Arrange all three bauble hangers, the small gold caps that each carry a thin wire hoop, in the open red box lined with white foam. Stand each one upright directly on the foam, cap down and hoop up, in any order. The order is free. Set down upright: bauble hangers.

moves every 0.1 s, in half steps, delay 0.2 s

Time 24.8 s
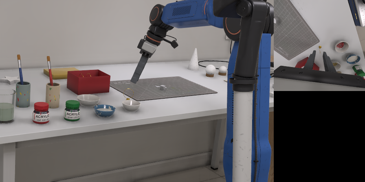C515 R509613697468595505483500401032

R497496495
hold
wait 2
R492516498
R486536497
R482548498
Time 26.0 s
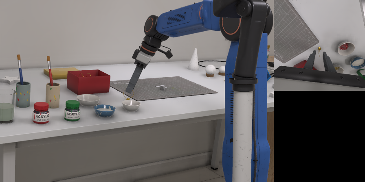C515 R505625697468595506483500401032

hold
R500496498500500500468
hold
hold
hold
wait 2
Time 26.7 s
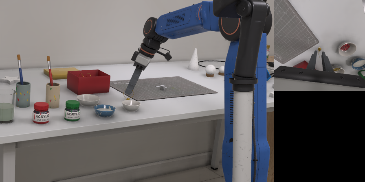C515 R504626697468594506483500401004

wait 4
R502496498
hold
hold
hold
R498466498
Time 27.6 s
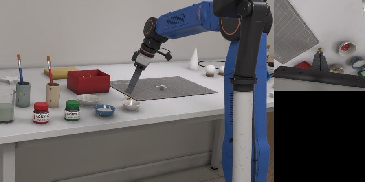C515 R505626697468594506483500401003

R498434500500504500500
R498406502500514500500
R492402507500526500500
R477408520500534500500
R457428536500540500500
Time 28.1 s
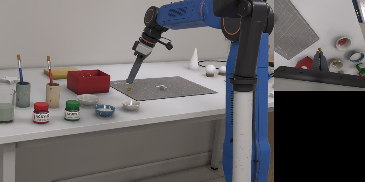C515 R504610698469595509474500404003

R430452558500550500500
R407470576502560500500
R397488586502562500500
R397498584502558500500
R410506572502548500500
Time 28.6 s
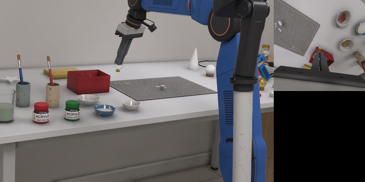C515 R486599714476595521434500425003

R426512557504536501500
R450516540503520503500
R468518526502508502500
R487510511
hold
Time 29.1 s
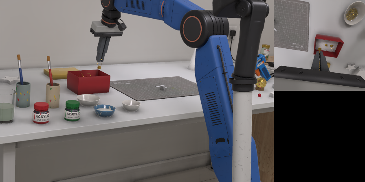C515 R470602728483595527416500446003

R500496498
hold
hold
hold
hold
